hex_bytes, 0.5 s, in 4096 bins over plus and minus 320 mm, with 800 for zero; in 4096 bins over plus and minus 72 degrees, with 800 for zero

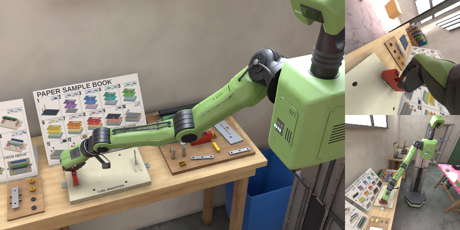R -377 972 1028, -21 86 47, -94 -5 -34, 2, tips 15 35 124, 16 59 125, 7 45 62, -10 43 56. Base. Camera 1052, -1 58 81, 100 1 0

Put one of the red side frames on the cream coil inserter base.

80B7FF8147EE7F17E5FFA800800800800800800800800800800800800800800800
